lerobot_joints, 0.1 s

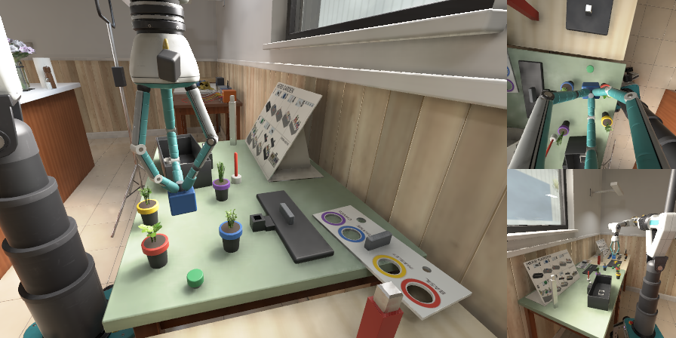R joints 73 102 -83 137 -95 81 79, 244 -360 183, 0 0 -100, -72 69 0, 6, tips 0 -11 199, 8 4 199, -8 4 199. Torso joints 428. Base. Camera 140 -704 362, 53 74 -41, 82 -58 1
{"j1.pos": 73.3, "j2.pos": 101.7, "j3.pos": -82.6, "j4.pos": 136.8, "j5.pos": -94.9, "j6.pos": 81.3, "j7.pos": 79.4, "grip.pos": 3, "thumb_x.pos": 0.0, "thumb_y.pos": -10.5, "thumb_z.pos": 198.7, "index_x.pos": 8.1, "index_y.pos": 3.8, "index_z.pos": 199.3, "middle_x.pos": -7.5, "middle_y.pos": 4.0, "middle_z.pos": 199.1, "t1.pos": 427.8, "forward.pos": 0.0, "left.pos": 0.0, "turn_left.pos": 0.0}

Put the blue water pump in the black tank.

{"j1.pos": 80.0, "j2.pos": 101.5, "j3.pos": -88.7, "j4.pos": 136.8, "j5.pos": -95.5, "j6.pos": 82.7, "j7.pos": 79.3, "grip.pos": 12, "thumb_x.pos": 0.0, "thumb_y.pos": 8.6, "thumb_z.pos": 191.5, "index_x.pos": -17.1, "index_y.pos": -13.3, "index_z.pos": 185.5, "middle_x.pos": 18.3, "middle_y.pos": -11.4, "middle_z.pos": 185.4, "t1.pos": 428.9, "forward.pos": 0.0, "left.pos": 0.1, "turn_left.pos": 0.0}
